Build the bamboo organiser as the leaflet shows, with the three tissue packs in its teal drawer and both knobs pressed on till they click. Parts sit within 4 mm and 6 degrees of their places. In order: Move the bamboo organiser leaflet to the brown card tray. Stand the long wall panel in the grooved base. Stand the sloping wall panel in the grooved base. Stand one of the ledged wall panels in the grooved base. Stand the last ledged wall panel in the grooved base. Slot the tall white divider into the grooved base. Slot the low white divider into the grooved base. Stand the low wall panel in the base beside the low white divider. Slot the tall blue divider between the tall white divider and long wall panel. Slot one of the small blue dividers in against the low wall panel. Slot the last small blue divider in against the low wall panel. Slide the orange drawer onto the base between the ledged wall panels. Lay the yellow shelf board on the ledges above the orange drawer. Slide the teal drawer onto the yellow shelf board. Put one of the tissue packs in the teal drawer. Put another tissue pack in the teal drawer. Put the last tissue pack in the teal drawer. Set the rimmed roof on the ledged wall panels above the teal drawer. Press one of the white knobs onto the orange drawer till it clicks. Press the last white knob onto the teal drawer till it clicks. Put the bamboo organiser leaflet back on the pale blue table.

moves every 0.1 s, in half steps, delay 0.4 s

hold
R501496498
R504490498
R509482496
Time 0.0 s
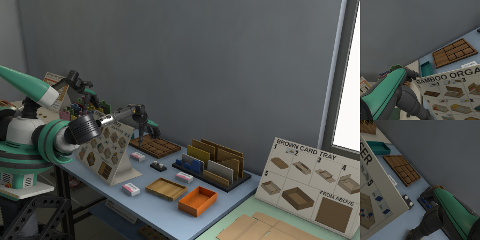C519 R461660622500600500545500590096t515488623i521606624m504606625r487607622l472604602e415608523 L379638680501600500455501411096t515512623i521394624m504394625r487393622l472396602e299629692

R514474492
R514472492
R511476493
R507486497
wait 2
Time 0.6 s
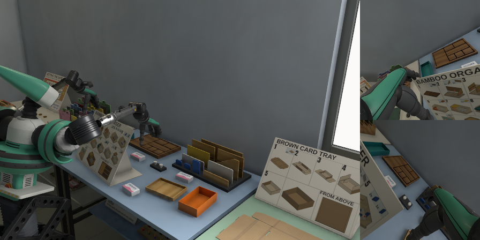C519 R462657621500600500545500590096t515488623i521606624m504606625r487607622l472604602e416609523 L379638680501600500455501411096t515512623i521394624m504394625r487393622l472396602e299629692

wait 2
Ri501500500r500489501l500498501
Ri502500500m501500500r500458494l502476507
Ri502500500m502500500r502437467l506446496
Rr503451448l507440468
Rl505463455
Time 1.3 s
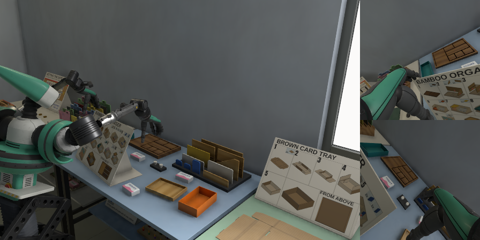C519 R464654620500600500544500590096t515488623i521606624m504606625r487607622l472604602e416609523 L379638680501600500455501411096t515512623i521394624m504394625r487393622l472396602e299629692

Rl501490466
hold
Ri500498501r500501495l500501494
R500490500t500506501i500491501m500494500 L498494499
R500478500t500511501i500486501m500488500 L498488499e497486498
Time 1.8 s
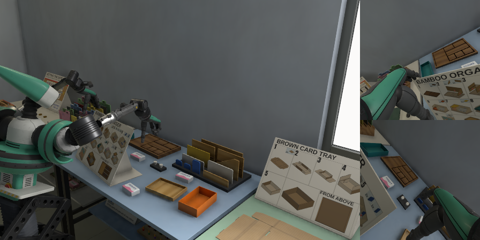C519 R464654620500600500545500590096t515488623i523606624m506606625r490540574l479538576e416609523 L379638680501600500455501411096t515512623i521394624m504394625r487393622l472396602e299629692

R495462504499502502500t500512501i501488500m500488500r500500499 L493478503e485472498
R486448510496504502500t500513500i501490500m500488500 L485470509504500498500e471460498
R471442524494506506500t500512500i500489500m500488500 L464466520508500495500e447460502
R453446541490510508500t500513500i500489500m501488500 L441470534510500495500e416460506
R437456559486514510500t500512500i500489500m501488500 L418476548514500492500e379460501
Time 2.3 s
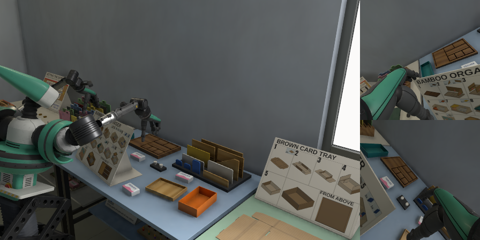C519 R464652620500600500545500590089t515494624i523596626m506600625r490540566l479539560e416609523 L379637680501600500455501411096t515512623i521394624m504394625r487393622l472396602e299628692

R421474573483518513500t500511500i500488500m500488500e514448572 L398488556520500491500e352466492
R414486580482520514500t500510500i500488500m500488500e522456582 L388492562521500489500e347494488
R412488584482522514500t500509500i500494500m500495500e526462590 L387492563521500489500e354524484
R411490581483522515500t500504500i500496500m500495500e525468599 L388494564521500489500e364546476
R411488581483522515500t500503500m500496500e519470604 L388494564521500489500e367554464
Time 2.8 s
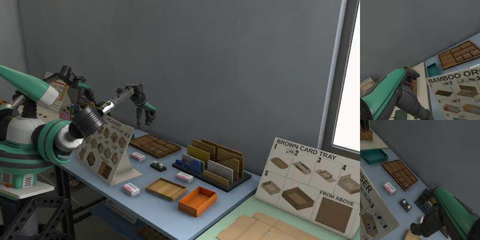C519 R455640628495600494551508586051t515514624i524578626m507580625r490540566l479539560e418601531 L368630686505600508455509411096t515512623i521394624m504394625r487393622l472396602e282618692

R413490578483520515500t500502499i500497499m500498499e516476607 L387494563522500488500e372562452
R416494577483520515500t501511497i499494498m500495498r500500498l500501498e510484608 L387494563522500488500e378562435
R428500566486518515500t500501500i500499500m500499500r499500500l501500500e509494595 L394496559521498489500e392554425
R442504551488514511500t500506499i500498499m500496499r500500499l500500499e505500574 L408496553519498493500
R464508531493508507500t501510498i499496499m500495499r500500497l500500497e506504546 L429496541515500495500
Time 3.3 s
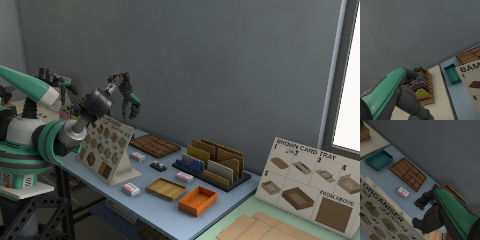C519 R433636647480596480563528572028t515525624i524567626m506568625r490540566l479539560e423591555 L340628703514595526457530415096t515512623i521394624m504394625r487393622l472396602e246624687

R483510515t500497501i500503501m500502501r500500501l500500501e510510525 L452496527510500495500
R494506506e509508508 L474496515
Rt499492502r500500502l500500502
R500502500500502500500 L497500501
hold
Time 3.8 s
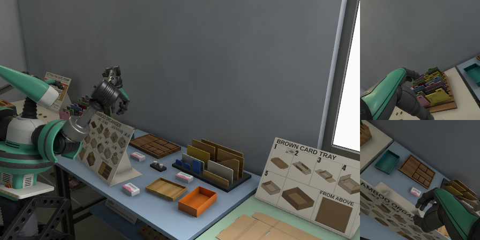C519 R416636662467590472569543559013t516534623i523561624m506562624r490540564l478539558e424589576 L316627718521588543460548422096t515512623i521394624m504394625r487393622l472396602e220637669

hold
hold
hold
R498510496
R493522493e515516495
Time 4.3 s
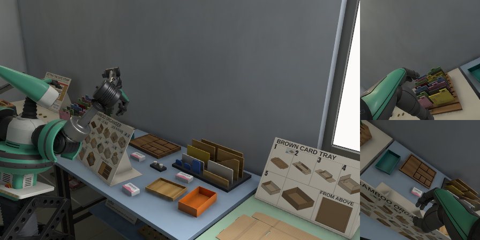C519 R415637663467590472569544558024t515527624i523566626m506567625r490540566l478539559e425590578 L312627720523587545461550423096t515512623i521394624m504394625r487393622l472396602e217638666

R488536490e526524493
R484544488502500501500e524524492
R484542488
R486538489
R491526492
R494516494
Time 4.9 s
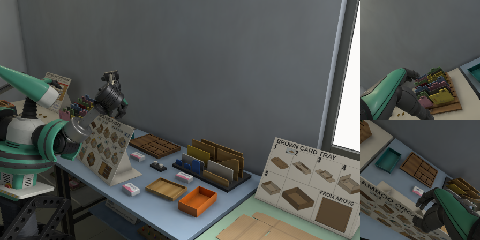C519 R414642662467590472569544558024t515527624i523566626m506567625r490540566l478539559e428592577 L312627720523587544461550423096t515512623i521394624m504394625r487393622l472396602e218638666

R498506496
hold
hold
Rt500503500i500496500m500497500
Rt500506500i500494500m500495500
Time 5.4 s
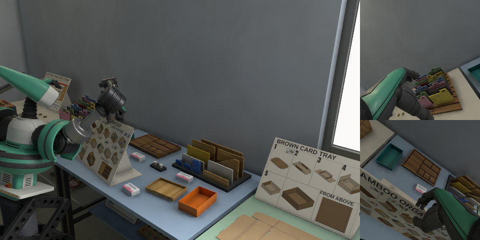C519 R411650660466590472569543558024t515527624i523566626m506567625r490540566l478539559e430595575 L312627720523587545461550423096t515512623i521394624m504394625r487393622l472396602e218638666

Ri500494500m500495500
Rt500505500i500494500m500495500
Rt500504500i500494500m500495500
Rt500504500i500493500m500494500
Rt500505500i500493500m500494500
Rt499500500m500494500
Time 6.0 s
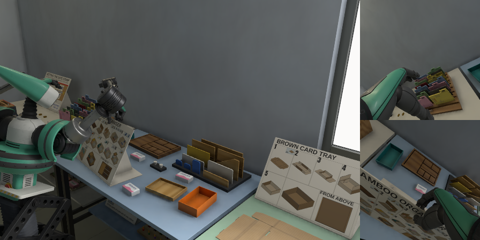C519 R411650659466590472569544558013t515533624i524560626m506562625r490540566l478539559e430595575 L312627720523587545461550423096t515512623i521394624m504394625r487393622l472396602e218638666

R500500500t500503499i500497499m500499499
Rt501512496i498494497m499496497r500500499l501500499
Rt503523491i497490495m499492495r500500497l501500497
Rt503528487i496487494m499490494
Rt503526488i496486494r500500497l501500497
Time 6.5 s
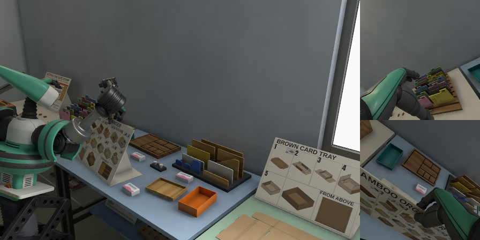C519 R411650659466590473569543558001t515536625i524552626m507553626r490540566l478539559e430595575 L312627720523587545461550423096t515512623i521394624m504394625r487393622l472396602e218638666

R500500500i497485493m499489494r500500497
Rl501501498
R497498498r500500497l500500498
R495496497501500498500
R494494494502500497500t501527488i492487494m500491495r500501497l500500498
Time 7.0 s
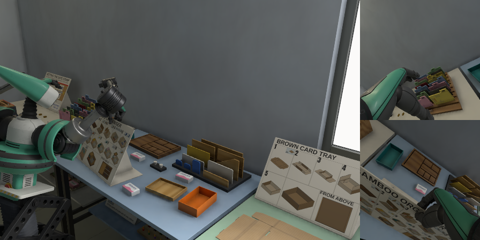C519 R411650659466590473569543558000t514539624i521552626m506552624r490540562l479539556e430595575 L312627720523587545461550423096t515512623i521394624m504394625r487393622l472396602e218638666

R494492494
R493492493504500498500
R493492493504500498500t502525488i495485493m500489494r500501498l500501499
R493492493502500497500
R494492494502500497500
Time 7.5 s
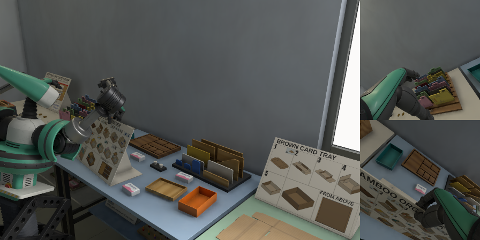C519 R410650659468591473570542558000t516539624i525551625m505552624r490540558l479539553e430594574 L312627720523587545461550423096t515512623i521394624m504394625r487393622l472396602e218638666

R492492495r499502499l500501499
R493492496504500498500
R496494495
R498496496
hold
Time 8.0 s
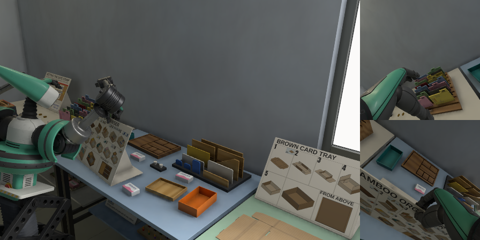C519 R408648657470592475571539559000t516539624i526551625m505552624r490542556l478541551e429594572 L312627720523587545461550423096t515512623i521394624m504394625r487393622l472396602e218638666

Ri493484493
hold
hold
hold
R495496497501500498500t503523490i498485493
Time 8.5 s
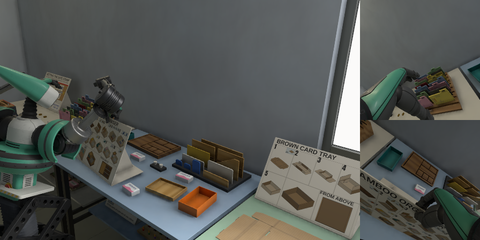C519 R407647657471593476571537559000t516539624i526551625m505552624r490543556l478541551e429594571 L312627720523587545461550423096t515512623i521394624m504394625r487393622l472396602e218638666

R491492492503500495500t503522491i499486494m501490495
R484488485505500492500t503521491i499487494
R477486481508500491500m500491495
R468482475509498489500t501521491m498493496
R464476470511500486500t502520492i499488495
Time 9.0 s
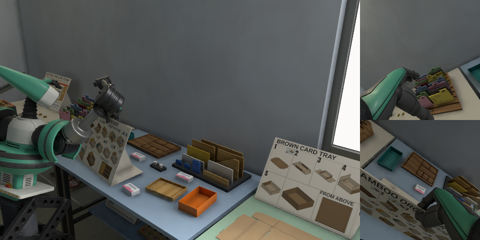C519 R407647656471593477571537560000t514539624i520551626m505552624r490543556l478541551e429593571 L313627720523587545461550423096t515512623i521394624m504394625r487393622l472396602e218638666

R465468469511500486500
R468462473510500488500
R473454478508500491500t501519492
R479446484507500493500
R488440490
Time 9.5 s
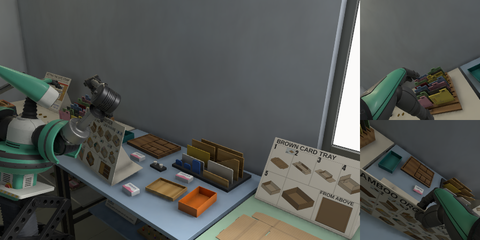C519 R400643651481597485574524562000t515539624i523551626m507552624r490543556l478541551e426592565 L313627720523587544461550423096t515512623i521394624m504394625r487393622l472396602e218638666

R494438494501500498500t502520492i496490495m499491495
R499444497
R498454499
R498466499
R500478500
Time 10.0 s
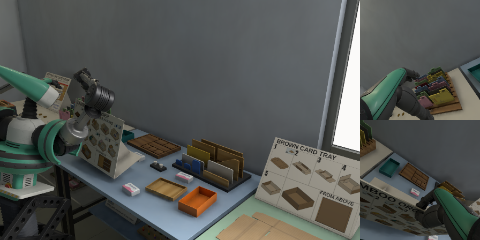C519 R395631647488599491576515563000t514538624i524550625m507553624r490543556l478541551e422589559 L312627720523587545461550423096t515512623i521394624m504394625r487393622l472396602e218638666

R500488500
Rt503519493i497490496
hold
hold
R500498500501500498500
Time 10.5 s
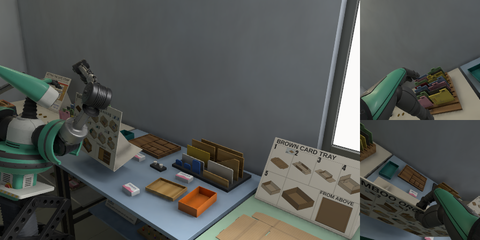C519 R395622646488599491576515563000t514539624i523550625m507552624r490543556l478541551e419587559 L312627720523587545461550423096t515512623i521394624m504394625r487393622l472396602e218638666

hold
hold
hold
B500499499
B500494497
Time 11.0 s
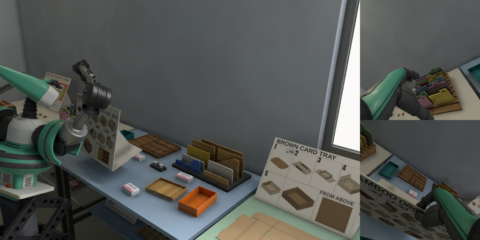C519 R395622646489599491576515564000t515539624i523551626m507552624r490543556l478541551e419587559 L312627720523587545461550423096t515512623i521394624m504394625r487393622l472396602e218638666

B500487494
Rm498490494 B501480490
B501473486
B501466482
B501459479
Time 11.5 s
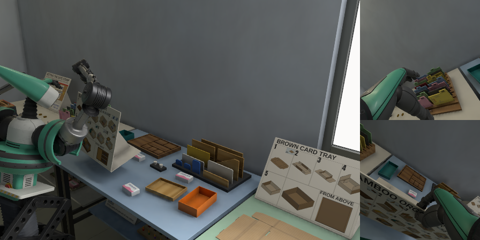C519 R396622646489599491576514563000t515539624i523551626m507552624r490543556l478541551e420587558 L314627720523587544461550423096t515512623i521394624m504394625r487393622l472396602e218638666

B501454476
B501448473
B500443470
B501438468
B501435466
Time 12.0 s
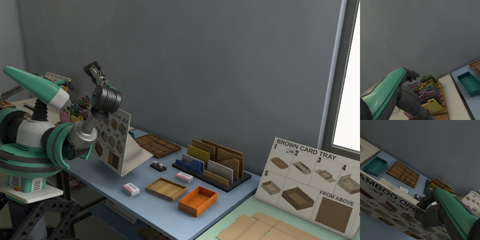C519 R415622634488599492580514559000t515539624i523551626m505552624r490543556l478541551e432587547 L337627713526587543456550425096t515512623i521394624m504394625r487393622l472396602e236638664

B501431464
R501498498 B500428463
B500426462
B500426461
B500425461
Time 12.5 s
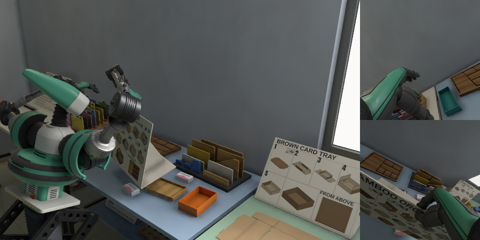C519 R447622609487599493586514549000t514539624i523551626m505552624r490543556l478541551e453587522 L379627695530587540448550430096t515512623i521394624m504394625r487393622l472396602e272638659

B500425461
B501425461
B501427462
B501430464
B500433465
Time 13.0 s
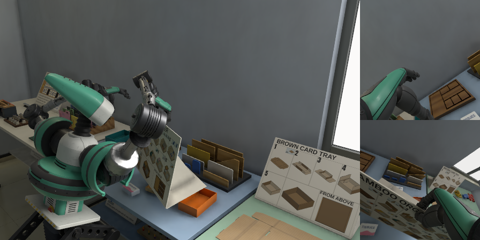C519 R483622573487599495592514538000t515539624i523551626m505552624r490543556l478541551e477587486 L426627668535587536439550438096t515512623i521394624m504394625r487393622l472396602e315638647

B500436467
B500440469
B501446471
L498500502 B501451474
B501456478
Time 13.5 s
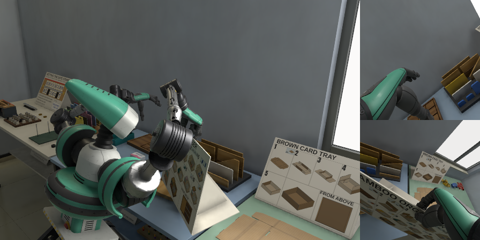C519 R510622538486599497595515527000t515539624i523551626m505552624r490543556l478541551e495587449 L465627639539587531433550446096t515512623i521394624m504394625r487393622l472396602e356638629

B501462481
B501469484
B501476487
B501483491
B500491495
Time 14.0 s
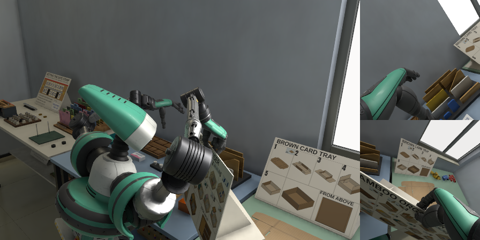C519 R530622505486599498598515517000t515539624i523551626m505552624r490543556l478541551e506587420 L496627610542587527427550453096t515512623i521394624m504394625r487393622l472396602e385638613

hold
hold
hold
hold
hold
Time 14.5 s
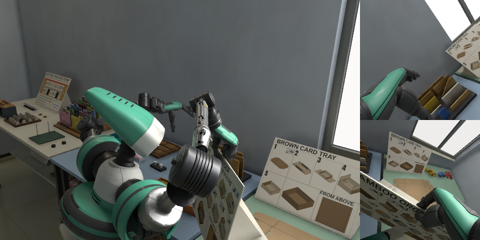C519 R536622493485599499598515513000t515539624i523551626m505552624r490543556l478541551e509587407 L506627600543587526426550455096t515512623i521394624m504394625r487393622l472396602e396638605

hold
hold
R504498500
R514498498500498500500
R524498496
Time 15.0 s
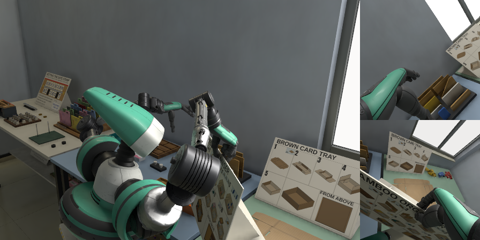C519 R536622494486599498598514513000t515539624i523551626m505552624r490543556l478541551e509587407 L505627600543587526426550455096t515512623i521394624m504394625r487393622l472396602e396638605

R534498494500496500500
R546498494500494500500
R556498492500494500500
R564498492500494500500
R570498490500492498500
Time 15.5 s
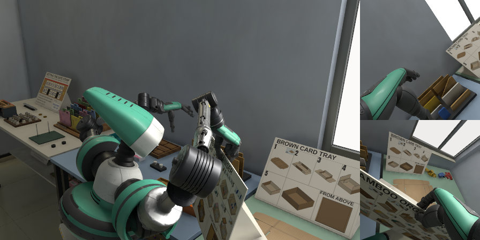C519 R539622493486599498598515514000t515539624i523551626m505552624r490543556l478541551e510587407 L505627600543587526426550455096t515512623i521394624m504394625r487393622l472396602e396638605

R574498490500492498500
R574498490500492500500
R574500490500492500500
R572502492502494498500
R568506490502496498500
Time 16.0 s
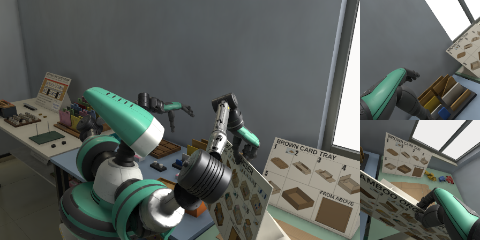C519 R554622491486599497597515520000t515539624i523551626m505552624r490543556l478541551e515590407 L505627600543587526426550455096t515512623i521394624m504394625r487393622l472396602e396638605

R564510492500496498500
R556514492
R546518494
R534524496
R524528496
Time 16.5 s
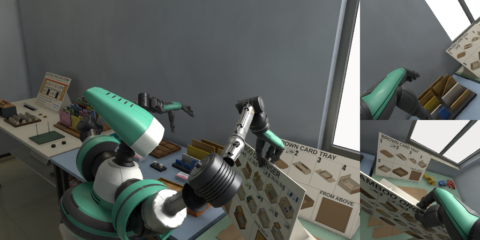C519 R573623489485599497596515526000t515539624i523551626m505552624r490543556l478541551e521593409 L505627600543587526426550455096t515512623i521394624m504394625r487393622l472396602e396638605

R514528498
R508526498
R502524500
R500520500
R498514500
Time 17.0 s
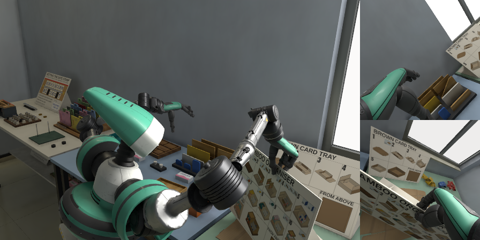C519 R583630488486599497595514526000t515539624i523551626m505552624r490543556l478541551e525596410 L505627600543587526426550455096t515512623i521394624m504394625r487393622l472396602e396638605

R498508500
hold
hold
Rt502518493
hold
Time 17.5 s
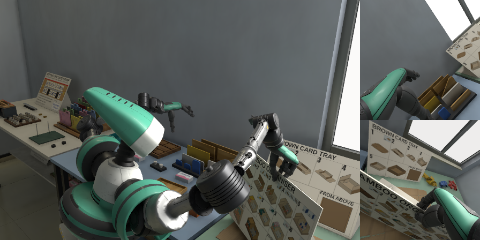C519 R584635488486599497595514526000t515539624i523551626m505552624r490543556l478541551e526597409 L505627600543587526426550455096t515512623i521394624m504394625r487393622l472396602e396638605

hold
hold
hold
hold
R500496498
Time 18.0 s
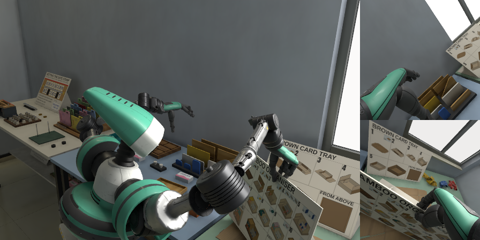C519 R583636488486599497595514526000t514539624i523551626m505552624r490543556l478541551e526598409 L505627600543587526426550455096t515512623i521394624m504394625r487393622l472396602e396638605

hold
hold
R498498500
hold
hold
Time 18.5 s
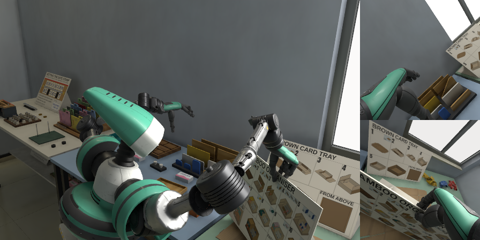C519 R584635488486599497595514526000t514539624i523551626m505552624r490543556l478541551e526598409 L505627600543587526426550455096t515512623i521394624m504394625r487393622l472396602e396638605

hold
R500500500
R500504500
R498506500
R498504500
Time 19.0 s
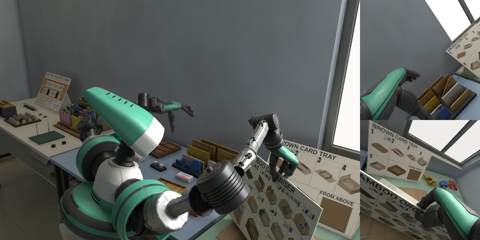C519 R583636488486599497595514526000t514539624i523551626m505552624r490543556l478541551e526598409 L505627600543587526426550455096t515512623i521394624m504394625r487393622l472396602e396638605

R498502500
R500504498
R500504498
R500504500
R498504500
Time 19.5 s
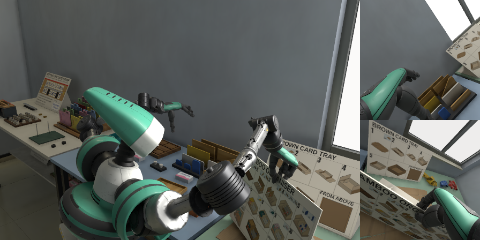C519 R583637488486599497595514526000t514539624i523551626m505552624r490543556l478541551e526598408 L505627600543587526426550455096t515512623i521394624m504394625r487393622l472396602e396638605

R498504500
R500502500
R500502500
R500504500
R498504500
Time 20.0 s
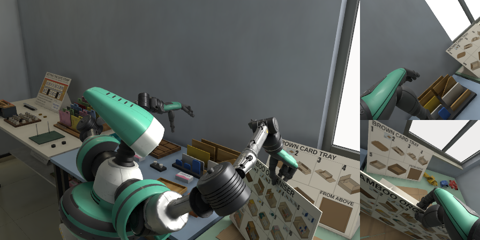C519 R583639488486599496595514526000t514539624i523551626m505552624r490543556l478541551e526598408 L505627600543587526426550455096t515512623i521394624m504394625r487393622l472396602e396638605

R498504500
R498504500
R500504500
R500504500
hold
